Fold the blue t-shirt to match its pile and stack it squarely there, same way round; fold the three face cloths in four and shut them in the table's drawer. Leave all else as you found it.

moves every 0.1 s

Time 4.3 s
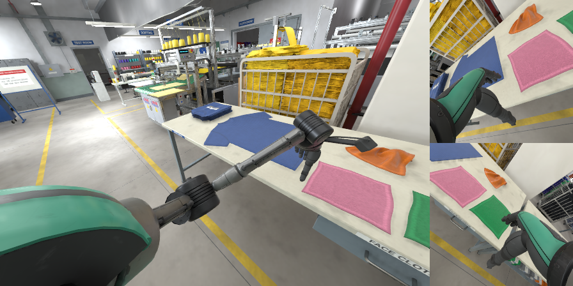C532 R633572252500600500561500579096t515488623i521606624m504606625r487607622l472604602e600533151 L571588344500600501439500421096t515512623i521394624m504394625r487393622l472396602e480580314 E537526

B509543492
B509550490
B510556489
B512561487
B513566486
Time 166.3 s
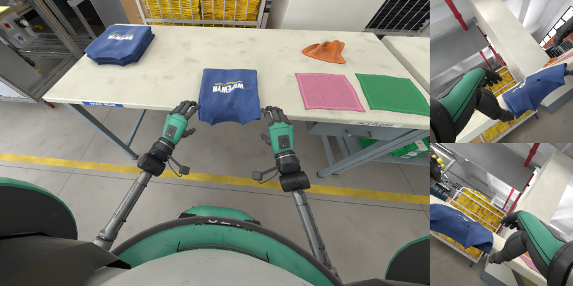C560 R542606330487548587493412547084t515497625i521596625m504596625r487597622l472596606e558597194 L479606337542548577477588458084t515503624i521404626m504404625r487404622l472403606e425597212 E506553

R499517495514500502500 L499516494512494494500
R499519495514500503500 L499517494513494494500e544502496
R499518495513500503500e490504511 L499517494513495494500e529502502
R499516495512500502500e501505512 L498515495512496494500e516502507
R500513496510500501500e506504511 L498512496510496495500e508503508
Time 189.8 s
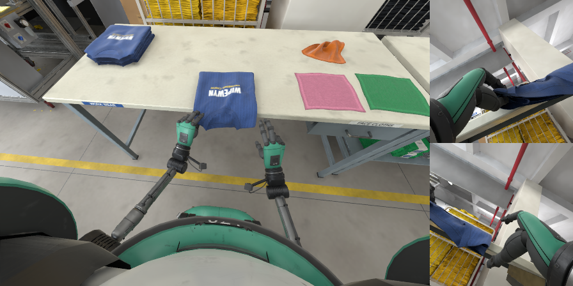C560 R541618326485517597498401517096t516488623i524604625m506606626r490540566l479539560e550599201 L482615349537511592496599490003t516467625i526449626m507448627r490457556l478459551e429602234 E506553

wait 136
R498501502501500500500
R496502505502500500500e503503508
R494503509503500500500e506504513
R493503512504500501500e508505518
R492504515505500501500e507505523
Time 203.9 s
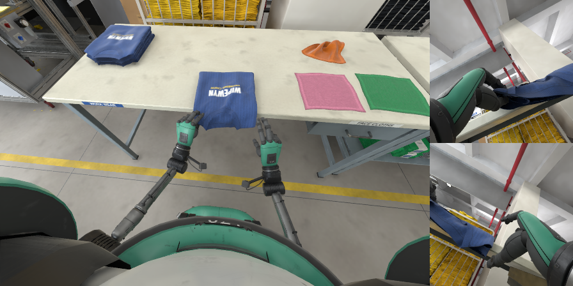C560 R539619330485513598498401513096t516488623i524604625m506606626r490540566l479539560e552601206 L482615349537511592496599490003t516467625i526449626m507448627r490457556l478459551e429602234 E506553

R492504517505500501500e507505526
R493503519504500501500e507505526
R495502519503500500500e508504525
R496501520502500500500e508502524
R497500520502500500500e508501524
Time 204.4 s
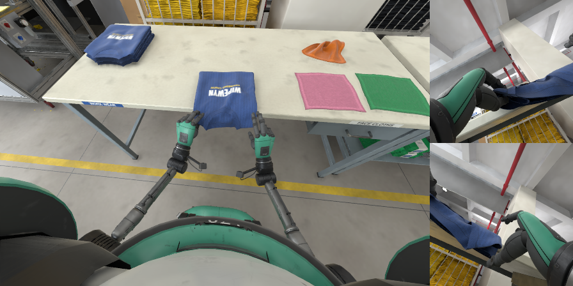C560 R536620339485506599499400506096t516488623i524604625m506606626r490540566l479539560e556603219 L482614349537511592496599490003t516467625i526449626m507448627r490457556l478459551e429602234 E506553

R497500520e507500524
R498501520501500500500e503499523
R499500520
R499500519
R499500518500500500500
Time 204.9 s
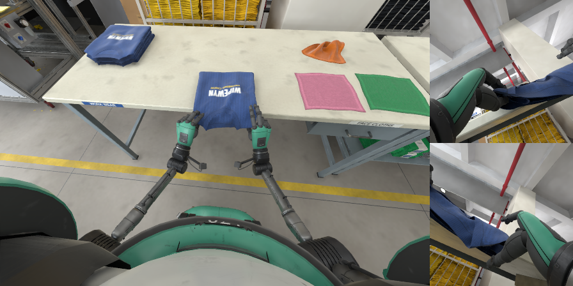C560 R535620349485504599499400504096t516488623i524604625m506606626r490540566l479539560e557603231 L482615349537511592496599490003t516467625i526449626m507448627r490457556l478459551e429602234 E506553

R500500515
R500500512
R501500508
R500499504
hold
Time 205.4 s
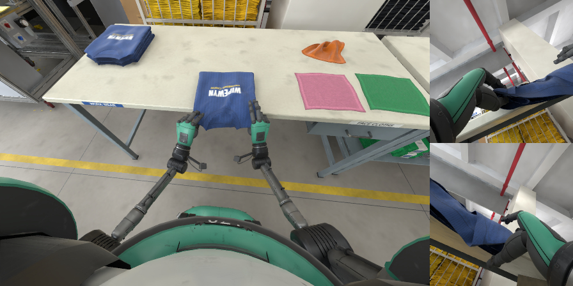C560 R536620355485504599499400504096t516488623i524604625m506606626r490540566l479539560e556602237 L482615349537511592496599490003t516467625i526449626m507448627r490457556l478459551e429602234 E506553

hold
hold
hold
hold
R501500500
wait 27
Rt499508502i500498501m500498500
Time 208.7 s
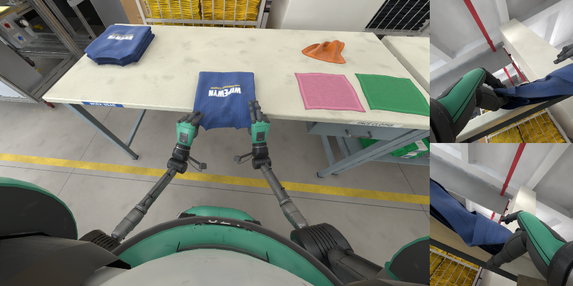C560 R536620355485504599499400504096t516488623i524604625m506606626r490540566l479539560e556602237 L482615349537511592496599490003t516467625i526449626m507448627r490457556l478459551e429602234 E506553

R500500499t499511502i500495501m500495500
Ri500496500
Ri500497500m500496500
Rt500503500i500497500m500496500
Rt500503500i500496500m500495500
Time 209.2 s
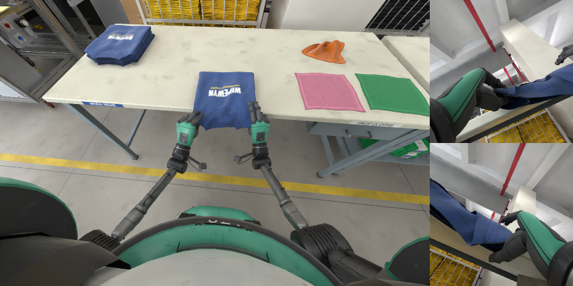C560 R536620355485504599499400504085t515499625i523598626m506600625r490540566l479539560e556602237 L482615349537511592496599490003t516467625i526449626m507448627r490457556l478459551e429602234 E506553

Ri500496500m500495500
Rt500503500i500497500m500495500
Rt500503500i500496500m500495500
Rm500495500
Rt500503500i500497500m500495500
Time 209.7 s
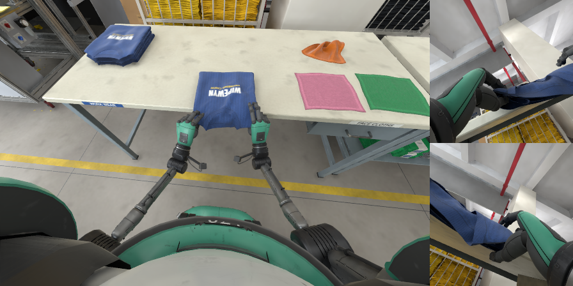C560 R536620355485504599499400504074t515503625i523592626m506592625r490540566l479539560e556602237 L482615349537511592496599490003t516467625i526449626m507448627r490457556l478459551e429602234 E506553

Rt500503500i500497500m500495500
Ri500497500m500495500
Rt500503500i500497500m501495500
Rt500503500i500497500m501495500
Ri500496500m500495500
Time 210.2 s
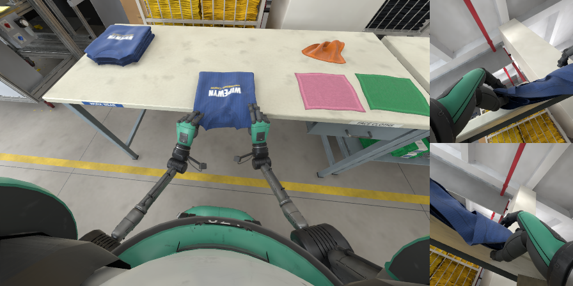C560 R536620355485504599499400504064t515507625i523587626m507584625r490540566l479539560e556602237 L482615349537511592496599490003t516467625i526449626m507448627r490457556l478459551e429602234 E506553

Rt500503500m500495500
Rt500503500i500496500m500495500
Rt500503500i501496500m500495500
Rt500504500i501496500m500495500
Ri500496500m500494500
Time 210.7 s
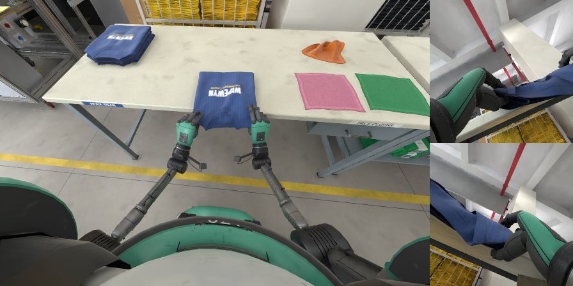C560 R536620355485504599499400504054t515510625i524581626m506577626r490540566l479539560e556602237 L482615349537511592496599490003t516467625i526449626m507448627r490457556l478459551e429602234 E506553

Rt500504500i500495500m500494500
Rt500504500i500495500m500494500
Rt500504500i500494500m500494500
Rt500504500i500494500m500494500
Rt500505500i500494500m500493499
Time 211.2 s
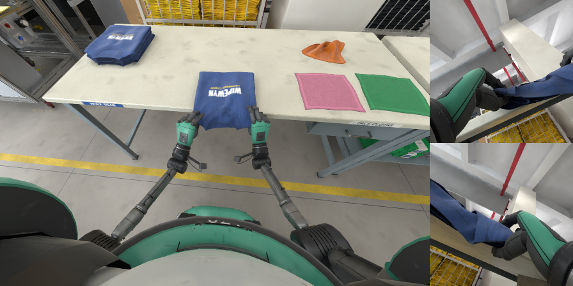C560 R536620355485504599499400504041t515516625i524574626m507570626r490540566l479539560e556602237 L482615349537511592496599490003t516467625i526449626m507448627r490457556l478459551e429602234 E506553

Rt500505500i500494500m500493499
Rt500505500i500493500m500492499
Rt500501500i500493500m500497499
Ri500492499
Ri499491499
Rt500508499i499493498m499495498
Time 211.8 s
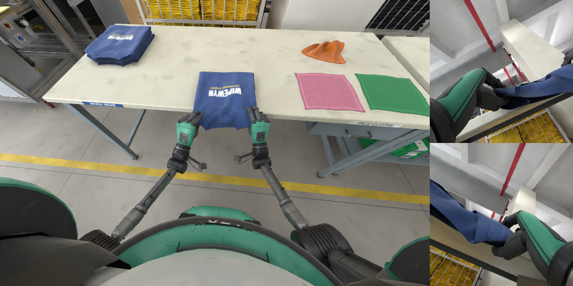C560 R536620355485503599500400503036t515517625i525567627m507568626r490540566l479539560e557602237 L482615349537511592496599490003t516467625i526449626m507448627r490457556l478459551e429602234 E506553

Rt501520496i498488497m499489496r500500498l500501498
Rt503532491i497482494m499483493r500500497l501500497
Rt503536488i497480493m499481492l501500497
R500500498r500500497l501501497
R500500496i497479493r500500497l501500497
R500499494t503535488m499481492l500500498
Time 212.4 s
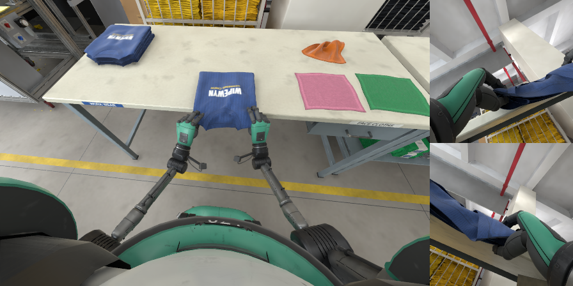C560 R536620355485504599500400504032t515520624i524567626m506567626r490540562l479540555e556602237 L482615349537511592496599490003t516467625i526449626m507448627r490457556l478459551e429602234 E506553

R500499492t504536488i497478493r500500497l500500498 L500499499
R499499490m499480492l500500498
R499498488t504537488i496478493r500501497l500501498
R499498487t504539487i496478492m500480491l500501498
R499498486i496477492m500479491
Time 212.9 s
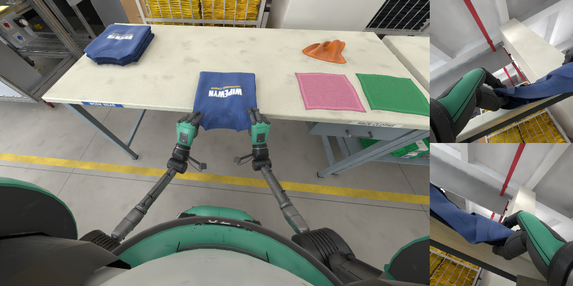C560 R535620352486503599500400503032t514518625i524565626m506565626r490541558l478540552e557602234 L482615349537511592496599490003t516467625i526449626m507448627r490457556l478459551e429602233 E506553

R499498487t504541486r500501499l500501499
R499498488l500501499
R500499492t504534488i496480493m498482492
R500503496i497484494m499485494r499501499
R500502498t502520492
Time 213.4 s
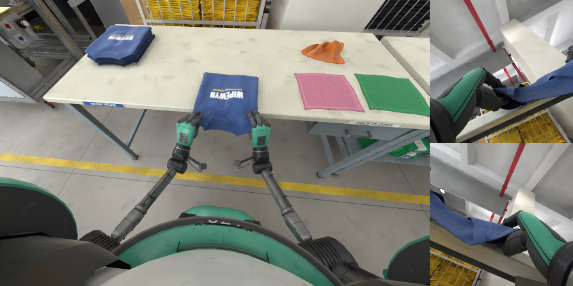C560 R535618349485503599500400503005t516538621i524557625m506558624r490542557l478542551e557603230 L482614349537511592496599490003t516467625i526449626m507448627r490457556l478459551e429602234 E506553

R500501497t503521491i496483493r500501499
R500500496t502523490i495482493m498484492
R500500497t502524490m498483492
R500501497i497481493
R501500498
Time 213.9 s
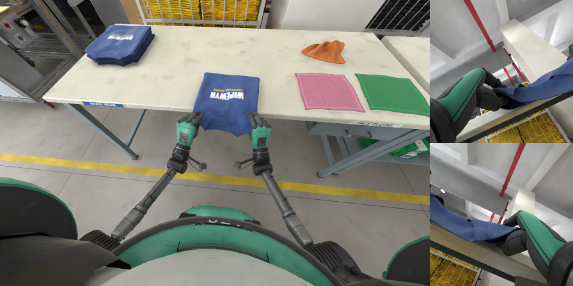C560 R535618347485503599500400503004t516537622i522556626m509556625r490543556l478542551e557603228 L482614349537511592496599490003t516467625i526449626m507448627r490457556l478459551e429602234 E506553

R500500498t503526489i497480492m496483492
R500499498m495483492
R500499498
R500499498t503528488i495480492m497482491e506500499
R500499498e508500500
